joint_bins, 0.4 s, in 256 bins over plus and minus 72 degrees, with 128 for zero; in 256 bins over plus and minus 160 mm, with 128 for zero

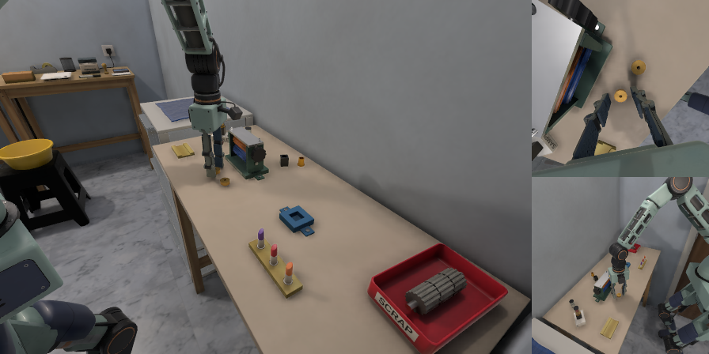R joints 23 44 37 106 -38 43 -78, 509 49 28, 0 0 -100, -91 -40 0, 47. Torso joints 370. Base. Camera 94 -440 388, 68 50 -54, 60 -80 1

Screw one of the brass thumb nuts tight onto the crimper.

128 128 128 128 128 128 128 16 128 128 128 128
